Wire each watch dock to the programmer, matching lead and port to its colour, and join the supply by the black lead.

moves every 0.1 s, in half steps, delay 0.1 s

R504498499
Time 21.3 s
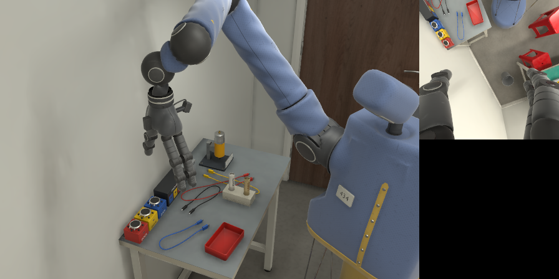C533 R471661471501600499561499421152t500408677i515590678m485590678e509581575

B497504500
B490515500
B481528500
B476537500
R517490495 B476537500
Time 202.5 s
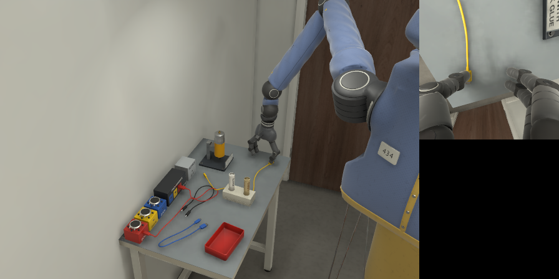C533 R560801678494600505426492567075t500448676i515546676m485545677e622619678

Rt500507499
R499502496t500506500i500496494m500496494
R503518492500500500500t500504500i500488483m500488483
R510534487i500488485m500489485
R508534488500500500500i500490490m500490490
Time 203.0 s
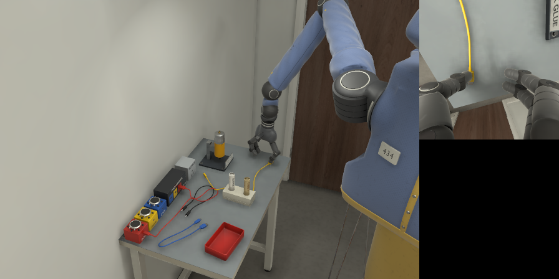C533 R561802677495600503426494567059t500455674i515536665m485536666e621620678

R503532492500500500500i500490497m500490497
R499530496500500500500i500487500m500488500
R498528494500502500500i500488500m500488500
R497526493500502500500t500499500i500501500m500501500
R498526490500500500500t500507494i500502498m500502498
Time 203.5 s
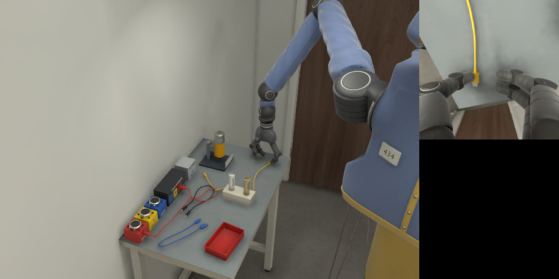C533 R563803676502600498426503567040t500459670i515521660m485522660e616621679

R498524488500500500500t500512493i500500497m500500497
R498516488500500500500t500514495i500495497m500495497
R496510489501500502500
R498506488501500502500t500508495i500496499m500495499
R502504489i500494500m500494500
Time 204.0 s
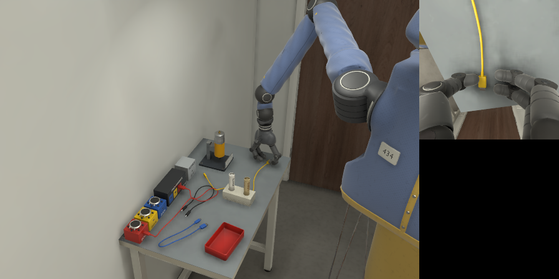C533 R564807674507600493426509566025t500471662i515519657m485519657e612624679

R506498487t500501496i500496502m500496502
R510494481t500501498i500497502m500497502
R514494475t500503499i500497501m500497501
R515498473t500504500
R514500475t500505499m500497499
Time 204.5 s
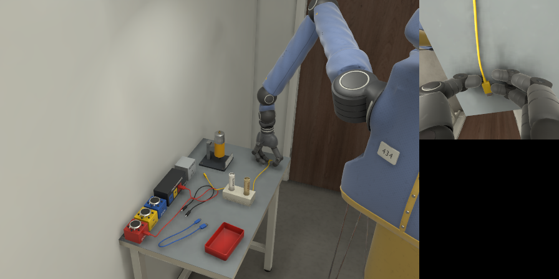C533 R566807669506600494426508566016t500475657i515513659m485514659e613623679

R514498480501500502500t500505499i500498499
R513498484503500503500t500502501i500503501m500503501
R509502490506502504500t500504500i500498500m500499500
R503504492507502508500t500503502i500504502m500504502
R502504495508500510500
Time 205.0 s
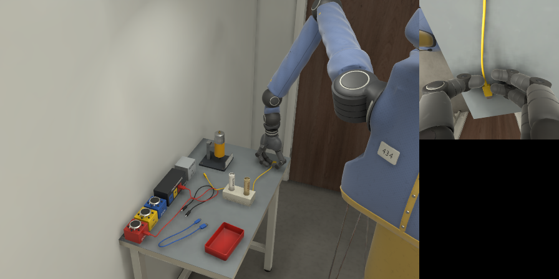C533 R569808666503600497426504567009t500481657i515513659m485513659e616623679

R501502497508500510500
Rm500503501
R499502498503500501500
R497502499
Rt500499502m500501501
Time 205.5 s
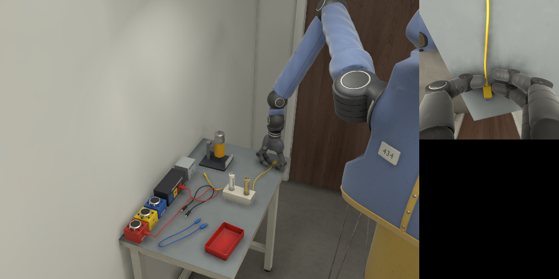C533 R569808665498600502426497567010t500483658i515516660m485516660e621624679

hold
Rt500504501i500495500m500496500
Rm500495500
Ri500495500m500495500
Rt500498501i500495500m500501500
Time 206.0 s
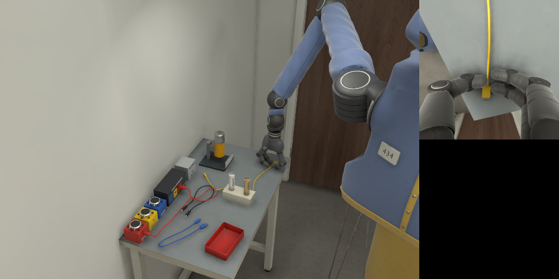C533 R569808665498600502426497567004t500486658i515512660m485514660e621624679

Ri500495500m500501500
Ri500495500
Ri500495500
Ri500495500
Rt500503499i500499499m500497499
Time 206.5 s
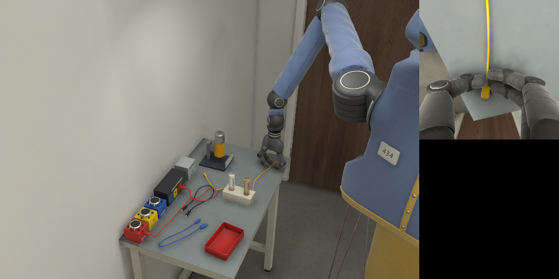C533 R569808666498600502426497567002t500485658i515505660m485514660e621624679

Rt500506498i500497498m500494498
hold
Rt500506498i500497498
Ri500496498m500495498
Rt500506497m500494498
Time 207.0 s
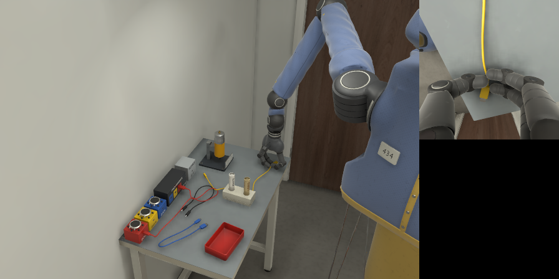C533 R569808665498600502426497567000t500487657i515504659m485512659e621624679

Rt500507497i500496498
Ri500496498
R499496498t500508496i500495497m500493497
R497490499e504504500
R497484499t500508496m500493497
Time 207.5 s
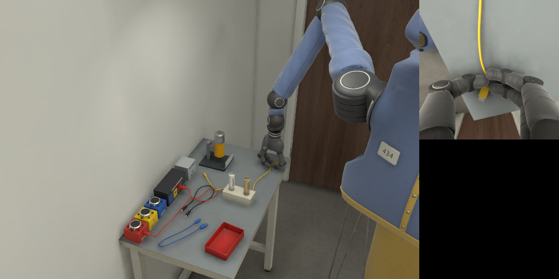C533 R569808666498600502426497567000t500488657i515503659m485511659e621624679

R499476498t500506497i500496498m500496499
R501468497t500503499i500498500m500498501
R500462496t500502499m500499501
R499470496
hold
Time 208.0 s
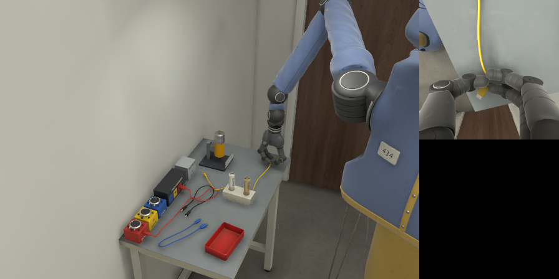C533 R569801666498600502426497567000t500488658i515503660m485509659e624619678

hold
hold
hold
R501496497
hold
R503496497
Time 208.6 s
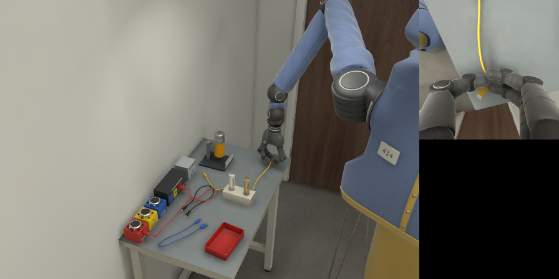C533 R569800666498600502426497567000t500488659i515503660m485509659e624618677

hold
hold
hold
R476486482498492501500
R450472466497482499500
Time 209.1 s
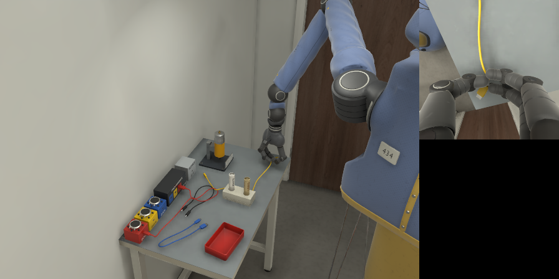C533 R569800665498600501426497567000t500488659i515503660m485509659e624617677

R433462455495464498500
R422460455492450497500e426482499
R416454471492444495500e423482496
R415452486491444493500
R412452496491444493500
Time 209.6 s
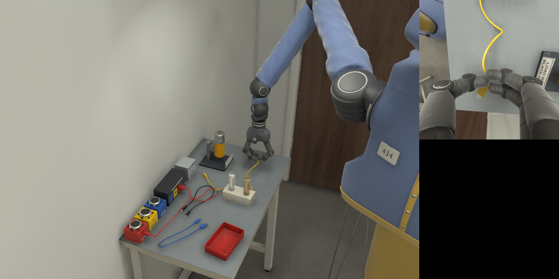C533 R552790656501600496407502537000t500488659i515503660m485509659e609611676

R412454496491442493500
R412466478493442492500
R412482457495444491500e392516488
R417492440496444491500e390530487
R421496434498442490500e386534482
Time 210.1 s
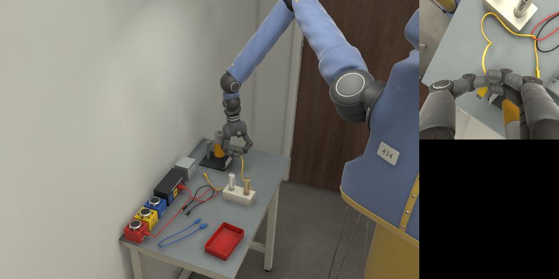C533 R526781650513599491403511478000t500488659i515503660m485509659e584608672

R424498433498442490500e386540478
R424500431498442490500e390550476
R427504430500444489500e391560474
R432512426502444489500e392570471
R443526421505442490500
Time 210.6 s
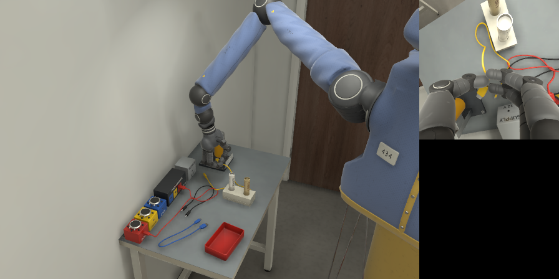C533 R508781634525597499426518435000t500488658i515503660m485509659e556618667

R455538419505442490500
R460544419505440490500
R455542423505442492500
R443534432508444493500
R437526439508446493500
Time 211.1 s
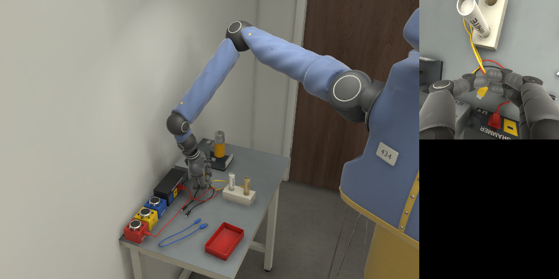C533 R492792611529594519479526406000t500488659i515503660m485509659e530641656

R443518453507460495500
R457512467504476499500
R478504483503490501500
hold
hold
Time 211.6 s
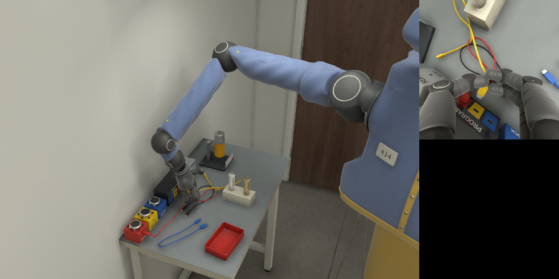C533 R481797602526592530505529405000t500488659i515503660m485509659e517658645

hold
hold
hold
R503498501
hold
hold
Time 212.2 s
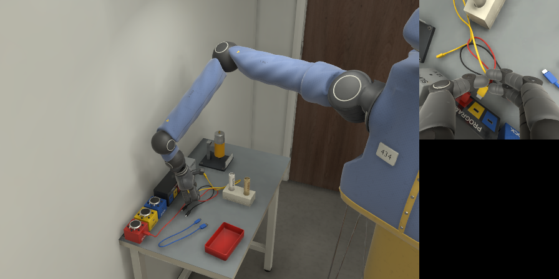C533 R481797602526592530504530405000t500488659i515503660m485509659e517658645

hold
R485498499
R468500500
R468500500
R478498500
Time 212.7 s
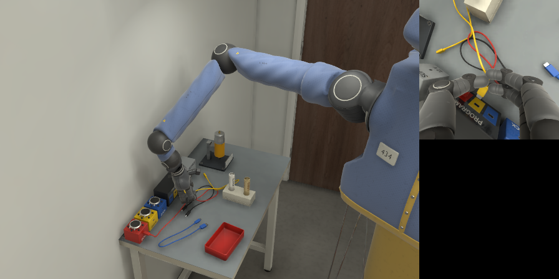C533 R476797602526592529504529405000t500488659i515503660m485509659e516659644

hold
hold
R503496501
hold
hold
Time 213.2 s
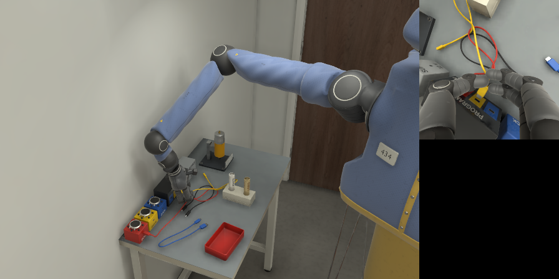C533 R474797602526592530504530405000t500488659i515503660m485509659e515661643

hold
R498494501
R494490502502500499500e491498493
R493494503e487496490
R493500503
R495506504
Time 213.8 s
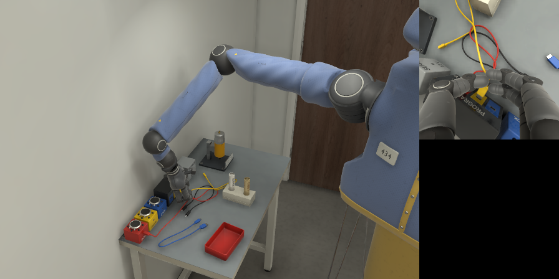C533 R472797603526592530505530405000t500488659i515503660m485509659e514660642

R497506503
R497506503
R497506503
R499504503
R498502501
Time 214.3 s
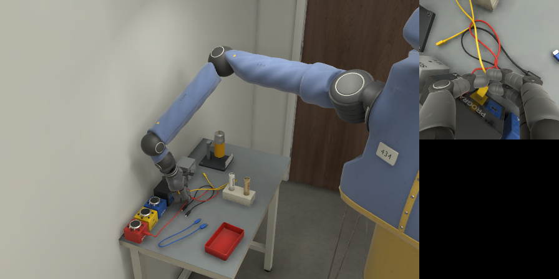C533 R471799604526592530505530405000t500488658i515503660m485509659e513661641

R500500500
hold
hold
hold
R501498502
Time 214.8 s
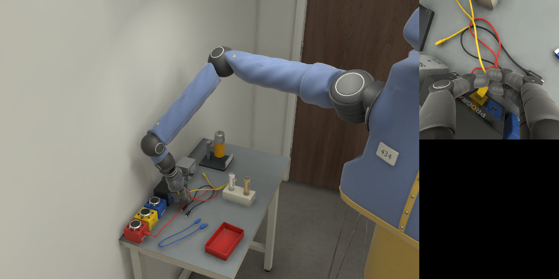C533 R470800604526592531505530405000t500488658i515503660m485509659e513661641

R499500503
R500500500
hold
hold
R501500502
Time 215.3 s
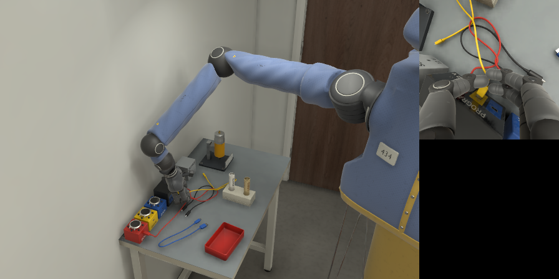C533 R470800604526592531505530405000t500488659i515503660m485509659e512661641

R499502503
hold
hold
R497496503494500502500t500504498i500498499m500498500
R495490504491500504500
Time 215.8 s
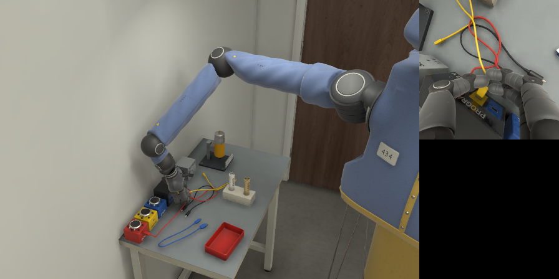C533 R470801604526592530504530405000t500488659i515503660m485509659e512662640

R495490504496500501500i500497498m500497499
R496496501503500497500m500497499
R495498498507500495500t500503498i500497499
R497500497507500497500e476510477
R497498499507500497500e479504478
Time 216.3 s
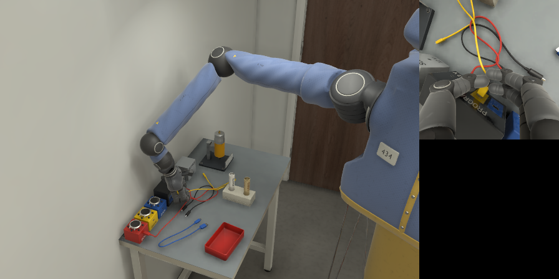C533 R469800605526591531505531405000t500489659i515503660m485510659e512661641

R496496501e479498480
R495496504498500501500e491492493
R493496505494500502500
R493496505494500502500
R493496505
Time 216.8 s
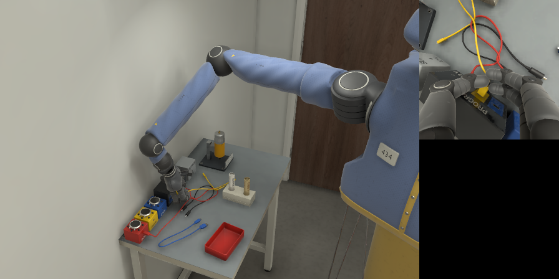C533 R469800605526591531505531405000t500489659i515503660m485510660e511660639

R491498504
R489498504t500504497i500496498m500496499
R489496504
Rt500505496i500496497m500495498
R489496504
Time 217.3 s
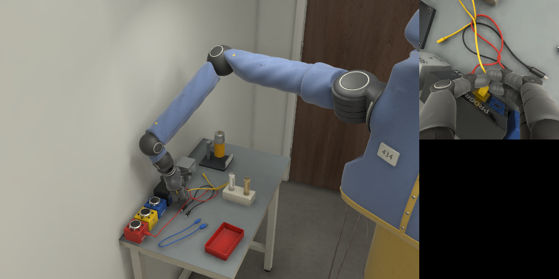C533 R468800605526592531505531405000t500489659i515503661m485510660e511659639

R488494502t500506496i500495497m500493498
R487496501
R487498501t500507495i500494496m500492497
R488500502
hold
R489500504t500508494i500493495m500491496
R489498504
Rt500509494i500492495m500490496
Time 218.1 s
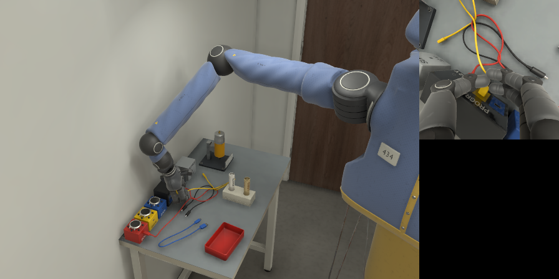C533 R468800605526592531505531405000t500490659i515503661m485511660e511660639

R488498502
Rt500510493i500491495m500489495
hold
hold
R492498501i500492494
R494498500t500503496i500500497m500496497
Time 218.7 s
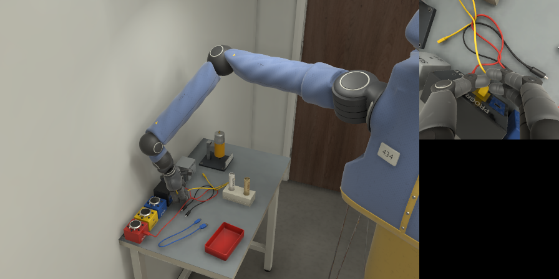C533 R468800605526592531505531405000t500490660i515503661m485511660e511660639

R497498499t500492499i500513499m500507499
R499498498t500486499i500519499m500512499
R499496498t500484500i500518501m500513501
Rt500486501m500508501
R506490498t500491500
